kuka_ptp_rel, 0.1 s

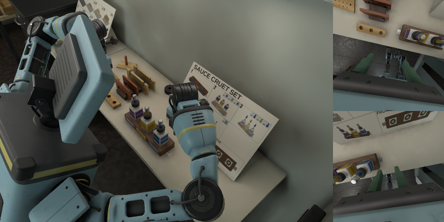R joints 140 43 -86 104 -71 103 -116, 475 -203 172, 0 1 -100, -1 -100 -1, 34. L joints 154 44 -87 114 124 -104 75, 390 183 238, 0 0 -100, 0 -100 0, 80. Torso joints 360. Base. Camera 82 -590 897, 44 52 -73, 77 -63 1

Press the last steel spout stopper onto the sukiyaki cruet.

END
